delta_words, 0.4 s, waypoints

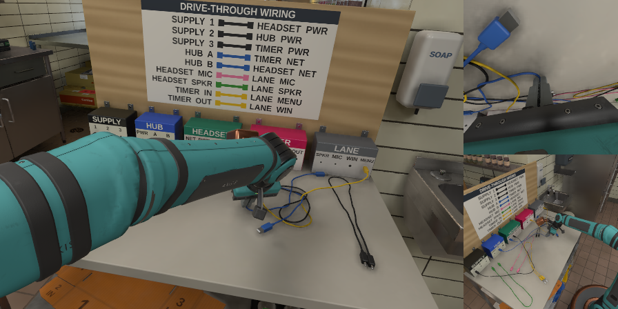R 69 472 645, -13 86 49, -97 0 -25, 2. Base. Camera 490, 3 46 89, 100 -6 0

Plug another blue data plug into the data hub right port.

R left 31 away 1 cw 14 close 2 B500500500
